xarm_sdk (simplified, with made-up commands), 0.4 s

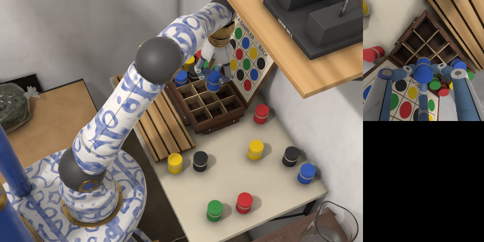R 564 46 987, -1 0 -100, 4 100 0, 34, tips 0 -25 146, 21 12 145, -22 13 146. Base. Camera -131 -556 2054, 39 42 -82, 74 -67 1
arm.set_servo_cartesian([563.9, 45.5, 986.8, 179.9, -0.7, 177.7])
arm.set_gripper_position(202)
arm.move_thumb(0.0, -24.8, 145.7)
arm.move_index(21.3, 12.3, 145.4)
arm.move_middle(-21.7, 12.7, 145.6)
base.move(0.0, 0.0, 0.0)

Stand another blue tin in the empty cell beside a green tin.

arm.set_servo_cartesian([605.3, 75.2, 974.2, 179.8, -0.2, 177.7])
arm.set_gripper_position(115)
arm.move_thumb(0.0, -5.6, 136.8)
arm.move_index(-0.5, -1.2, 133.0)
arm.move_middle(0.8, -1.7, 132.7)
base.move(0.1, 0.1, 0.0)
